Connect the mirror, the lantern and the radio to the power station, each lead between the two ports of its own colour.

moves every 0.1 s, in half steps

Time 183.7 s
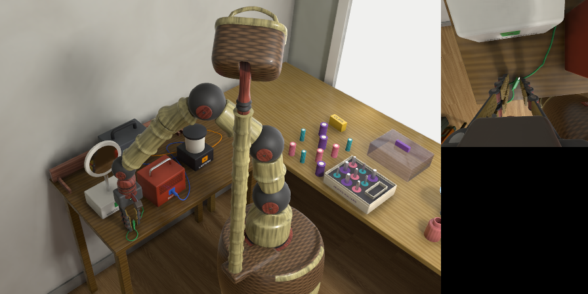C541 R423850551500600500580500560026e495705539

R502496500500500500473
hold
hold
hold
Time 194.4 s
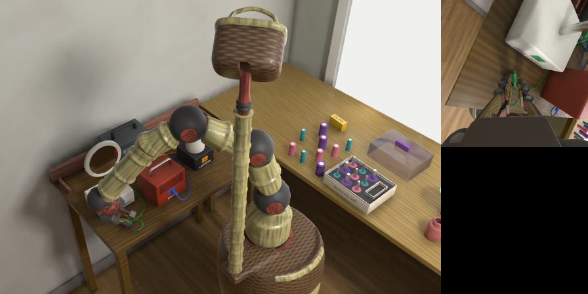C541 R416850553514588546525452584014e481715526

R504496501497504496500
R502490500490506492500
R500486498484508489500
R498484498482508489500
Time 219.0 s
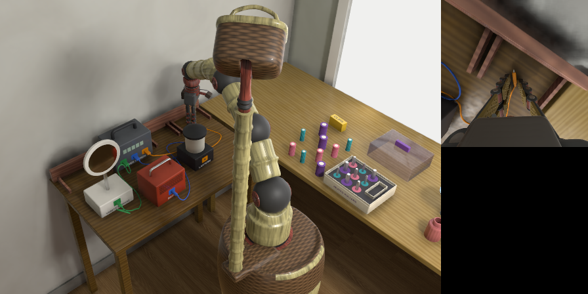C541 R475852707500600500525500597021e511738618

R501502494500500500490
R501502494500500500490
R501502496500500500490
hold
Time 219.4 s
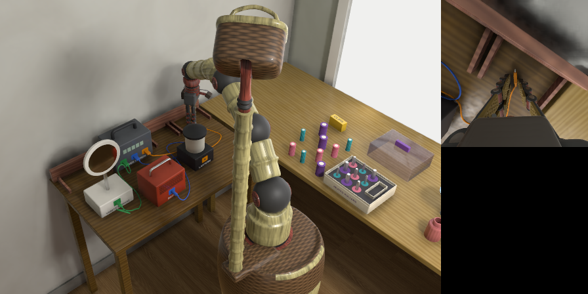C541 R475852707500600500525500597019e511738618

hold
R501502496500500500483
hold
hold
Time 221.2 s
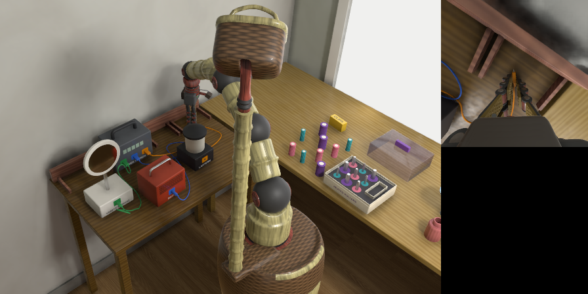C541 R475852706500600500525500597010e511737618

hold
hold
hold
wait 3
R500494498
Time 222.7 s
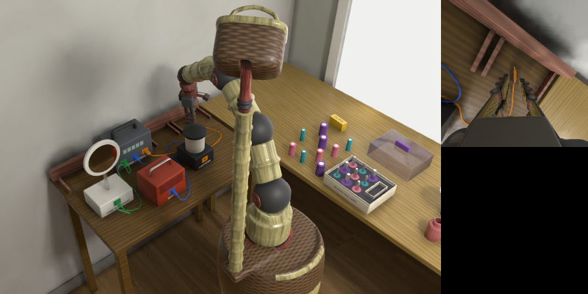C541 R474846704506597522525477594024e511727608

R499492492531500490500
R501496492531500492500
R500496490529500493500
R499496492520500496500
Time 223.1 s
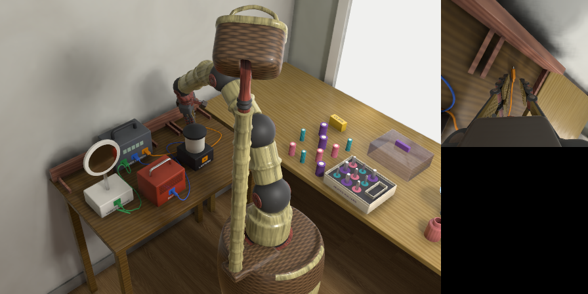C541 R474846703511590542523457587024e509722600

hold
R502498500
hold
hold
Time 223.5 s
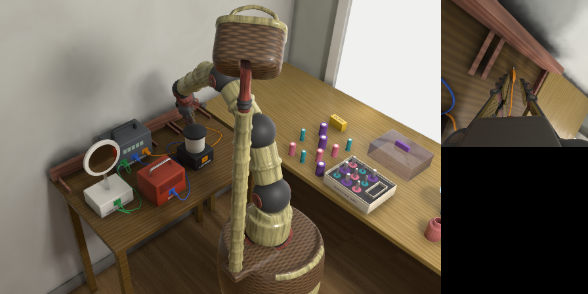C541 R474846703511590543523456587024e509722599

hold
hold
R504496499
hold
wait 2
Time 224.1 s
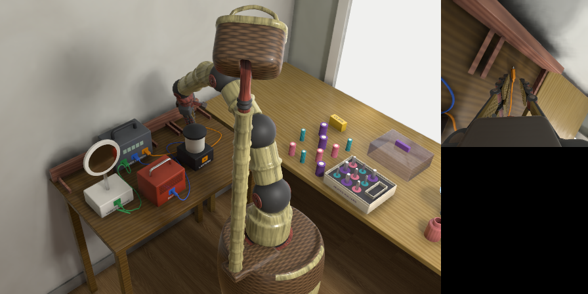C541 R474846703511590543523456587024e509722599

R503500493500498500490
R502504489
R501508494
R498510500
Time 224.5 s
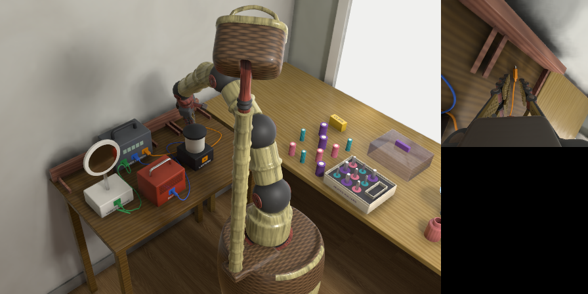C541 R474847702511590543522456587019e509722598

R497510505
R499506504
R500502502
R502498500
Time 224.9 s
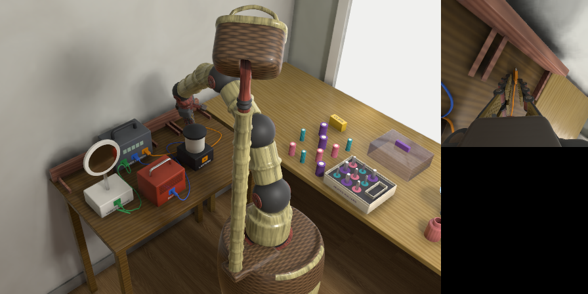C541 R473849703511590543522456587014e508723600

hold
hold
R498502502
R497508505
hold
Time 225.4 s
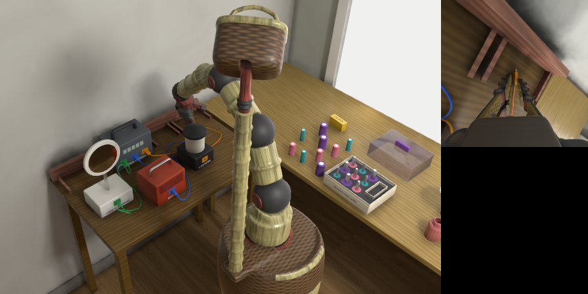C541 R473850703511590543522456587014e508724600

hold
hold
hold
hold
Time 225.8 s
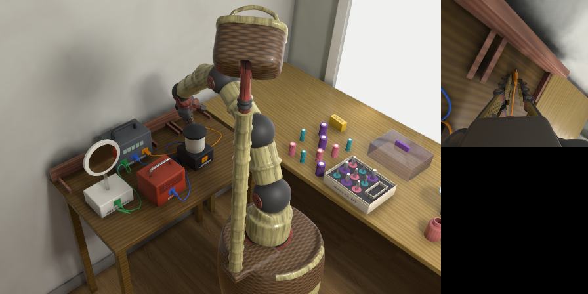C541 R473850704511590543522456587014e508724601

R503500504
R503498508
R504500509
R503500508
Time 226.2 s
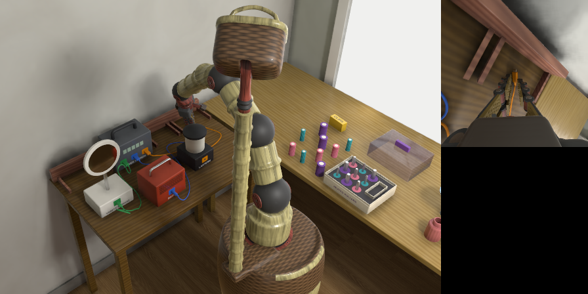C541 R473850705511590543522456587014e508725601

R503500504
R502500502498500500500
R503500504492500501500
R503500504486500502500
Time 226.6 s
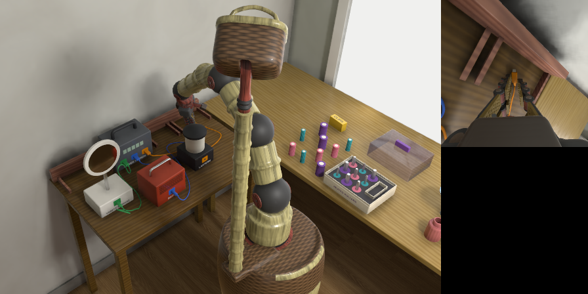C541 R473851706510591541522458588014e508726603

R503500504488498502500
hold
hold
hold
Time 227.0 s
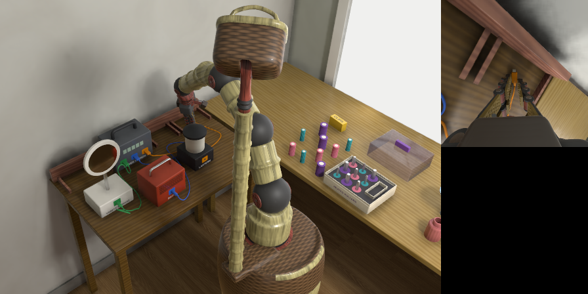C541 R473850707509593536522463590014e508726605

R504502499485502505500
R505504503469502508500
R503504506461500509500
R503506504465498508500
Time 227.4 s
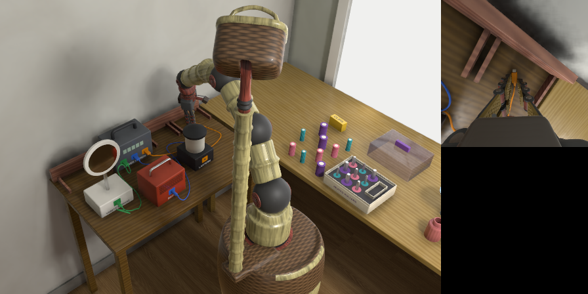C541 R474851708506598520524479595014e509730611

R500500502477500506500
hold
hold
hold
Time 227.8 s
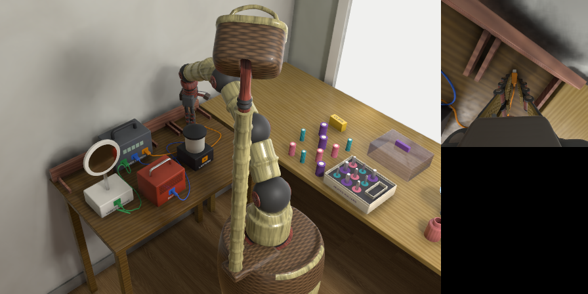C541 R474852708503600510524490597014e510734615

R502498498502500500496
hold
R502496498
hold
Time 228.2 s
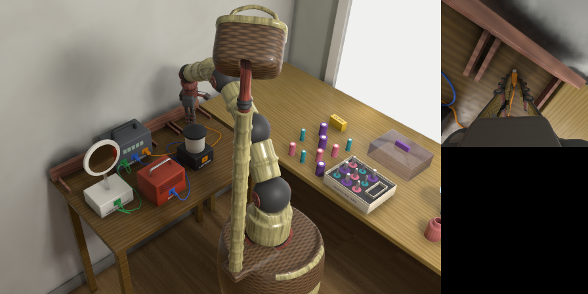C541 R474852708503599510524489596014e510734615

hold
hold
hold
hold
R502498500494500503500
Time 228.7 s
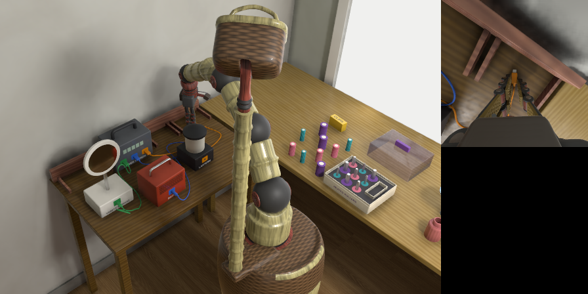C541 R474852708503599510524489596012e510734615

R502502502483500505500
R500502502481500506494
R500504502488500502494
R502504498498500500494
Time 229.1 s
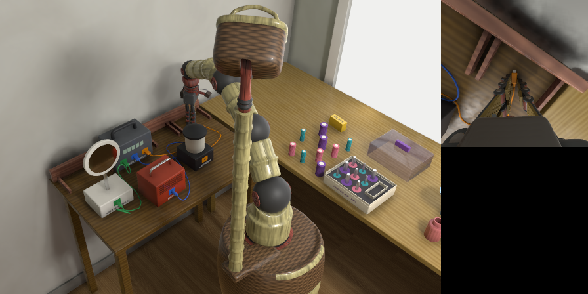C541 R474852708500600500524500597012e511739619

hold
hold
hold
hold
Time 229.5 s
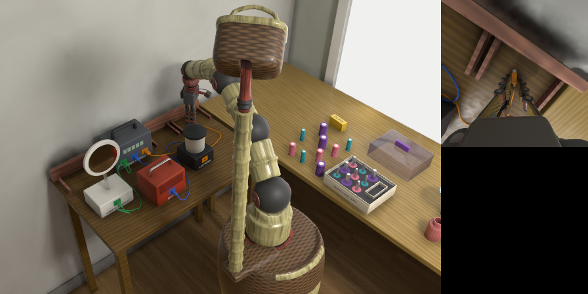C541 R474852708500600500524499597012e511739619

R512474488507504503500
R522446478513506506500
R540424462524508510500
R552430448528508511500
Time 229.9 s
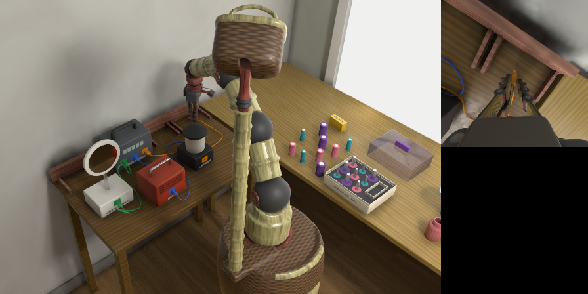C541 R478844705497599510528492596012e516726610

R558442441533508512500
R558448441533506514500
R560448436531508515500
R561448430527510513500
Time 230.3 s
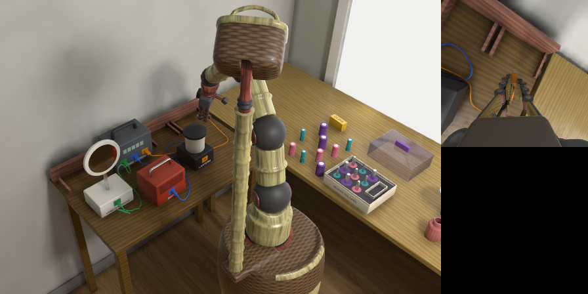C541 R490833693487593533535473590012e527707589

R561452422518514511500
R560460414508518511500
R552474407499520508500
R547488402491520504500
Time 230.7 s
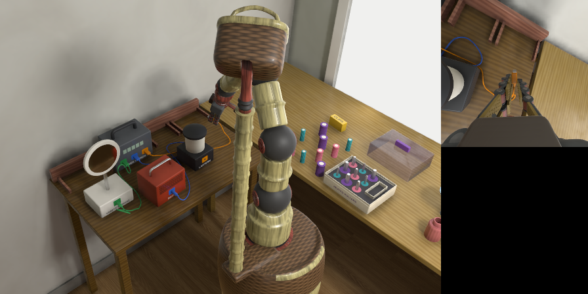C541 R502825675485589543547468582012e536696568

R540500395486518501500
R531504393484518501500
R523510388482516499500
R515514390477514496500
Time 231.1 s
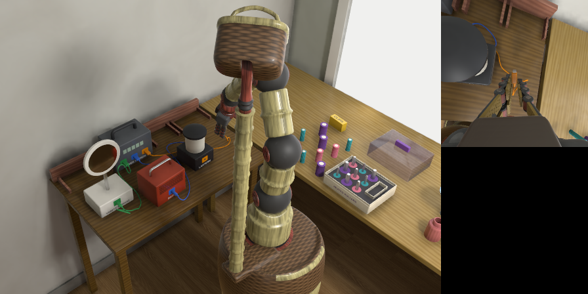C541 R508826654489592537558476578012e541692554

R502524390472514491500
R491532394468514490500
R478542400465514488500
R470550412465514488500
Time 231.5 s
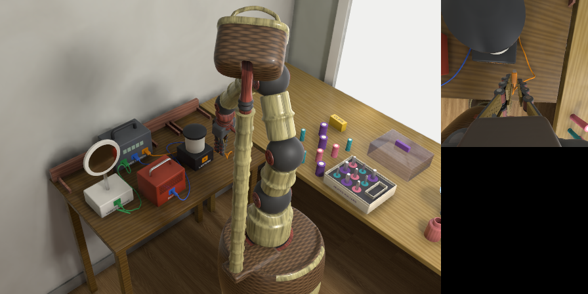C541 R507833632497598519564487576012e539691551

R465550439472516489500
R462546470480514491500
R474528490489510496500
R489510496
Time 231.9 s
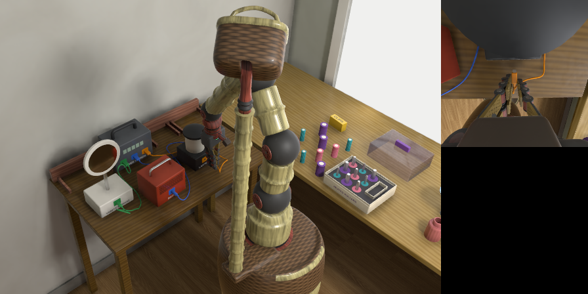C541 R500842624505600504570493571012e531695560

hold
hold
hold
hold
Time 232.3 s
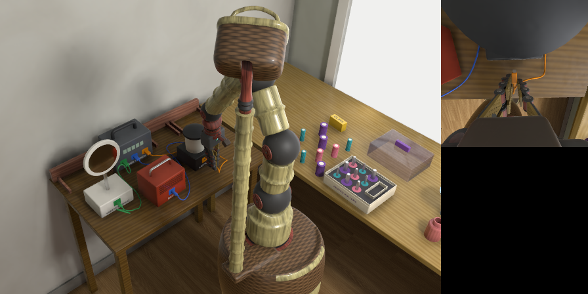C541 R499842624504600504571494570012e531695560

R500500502
R501500504
hold
hold
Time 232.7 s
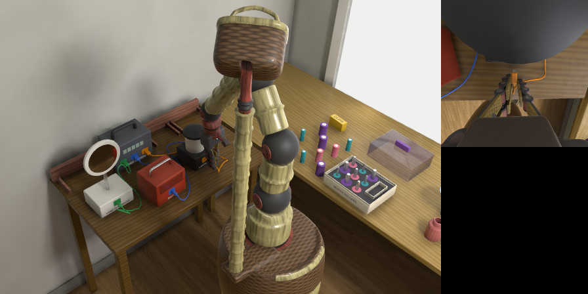C541 R499843625505600504571494570012e531695561

hold
R492498510500498502500
R485498519
R483498519498498500500
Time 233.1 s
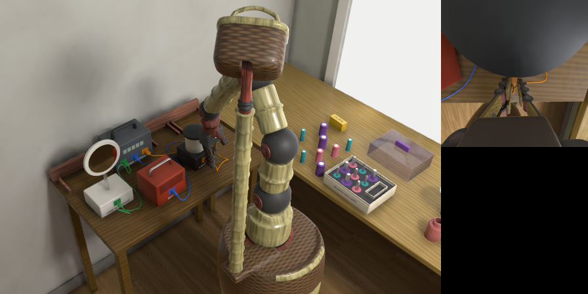C541 R497843627504600504570494571012e530696563

R488498514
R492496510
R495496507
R495496505501500504500
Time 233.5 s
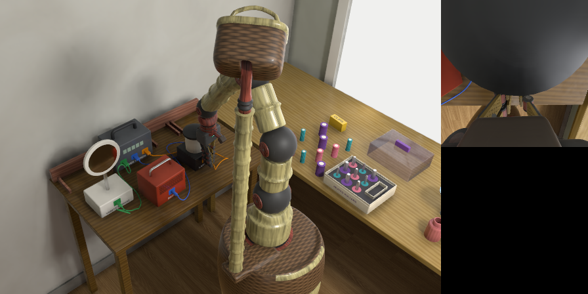C541 R495843629504600503570495571012e529697565

R495496507499500504500
R495496507502500500500
R491496508507500495500
R490496510506500499500
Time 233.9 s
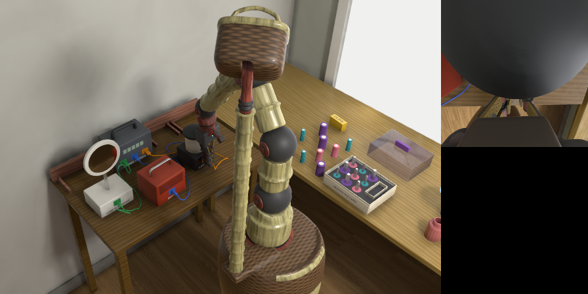C541 R495843629506600504570493571012e528697566

R488496514503498504500
R490496514501498506500
hold
hold
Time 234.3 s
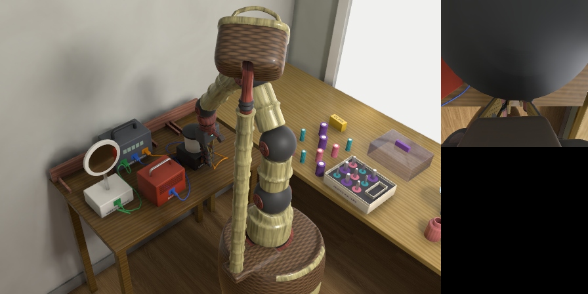C541 R494843630504600502570495572012e527697567

R495496507497500507500
R497498505494500511500
R498498502501500506500
R500498500509500494500
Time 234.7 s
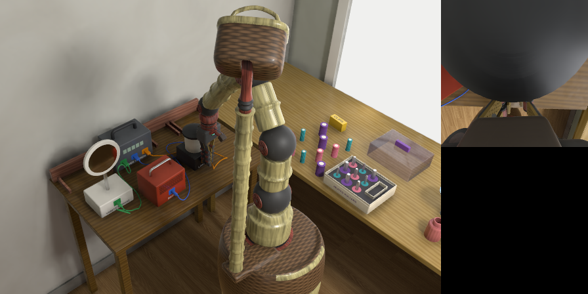C541 R494843630501600501570498572012e528697567

R498498498514500487500
R498498500512500488500
R496498503506500497500
R495498507497500507500
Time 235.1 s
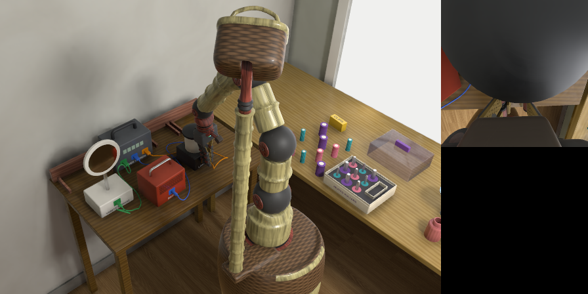C541 R494843630507600505570492571012e527697566

R495498507496500509500
R495498507
hold
hold
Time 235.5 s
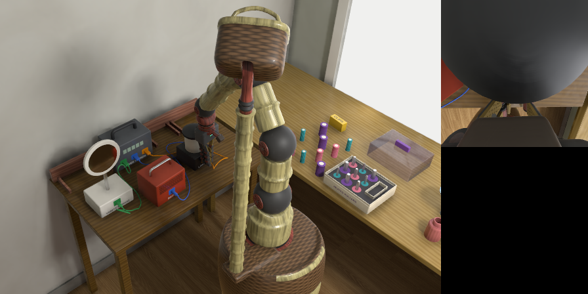C541 R494843630505600503570495571012e527698567

R500498500
R504498497
R505498495
hold
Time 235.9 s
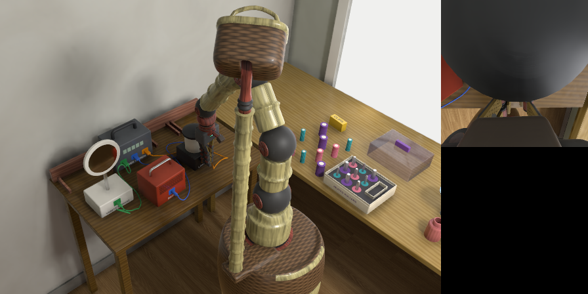C541 R494843630504600504570495571012e528697566

hold
R500496500
R498496502500500500515
hold
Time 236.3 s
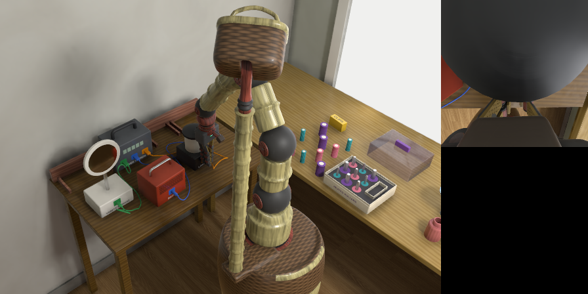C541 R494843630504600504570495571012e528697566

hold
R500496500
hold
hold
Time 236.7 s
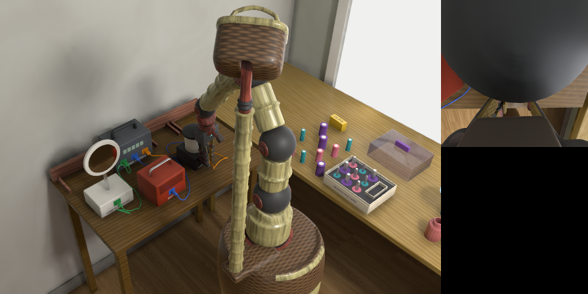C541 R493843630504600504570495571027e528697566

hold
hold
R502498500
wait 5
R504496497
hold
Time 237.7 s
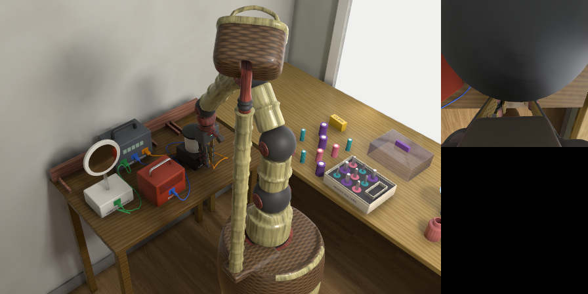C541 R494843630504600504570495571027e528697566

hold
hold
R505472493500500500509
R508446488502500502500
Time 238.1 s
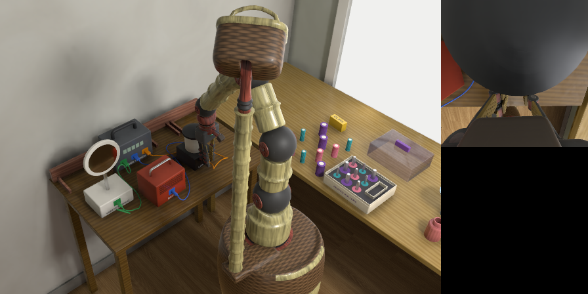C541 R494840630504600504570495571027e528696565

R510428486512498510500
R513430483524498518500
R513430481531500523500
R511430484533500523500
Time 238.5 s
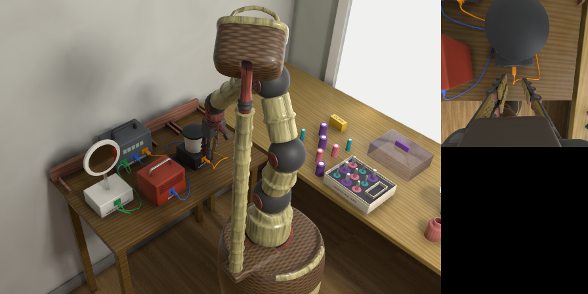C541 R496826626491597521570491570036e540690546

R508430486531500523500
R506434489528498521500
R505456493519500515500
hold
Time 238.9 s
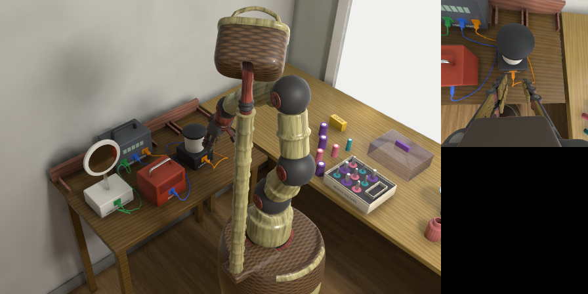C541 R497815624479590537571488569036e551689526

R500498502500500500500
hold
hold
hold
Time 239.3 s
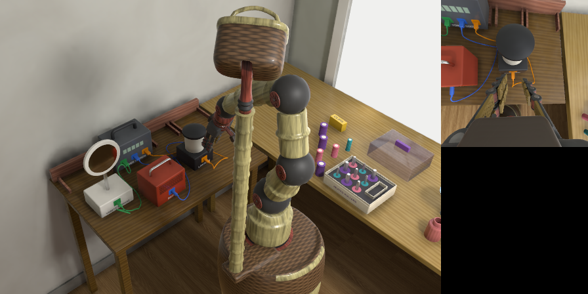C541 R497815624480591537571488569036e551689526

hold
hold
hold
hold
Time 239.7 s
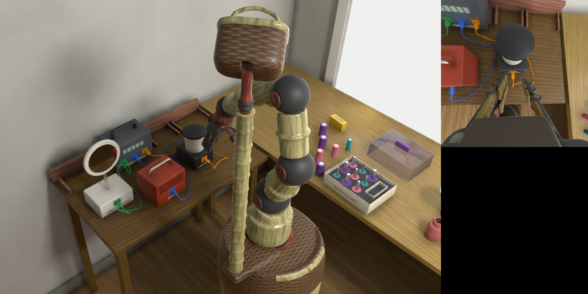C541 R497815624480591537571488569036e551689526

hold
hold
hold
hold
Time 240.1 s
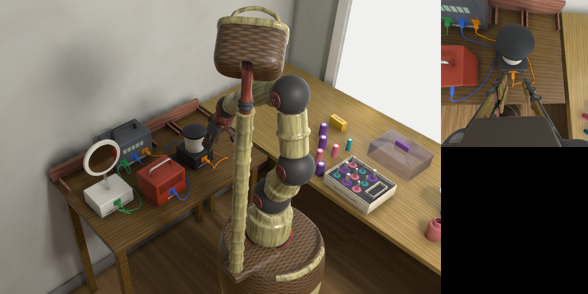C541 R497815624480591537571488569036e551689526

hold
hold
hold
hold
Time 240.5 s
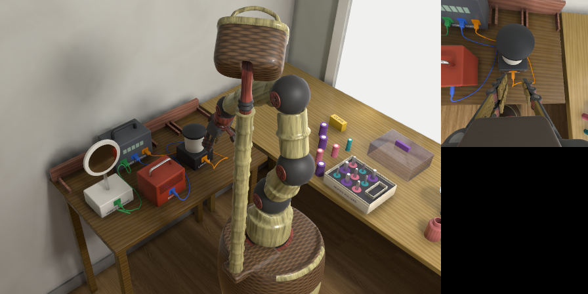C541 R497815624480591537571488569036e551689526

done
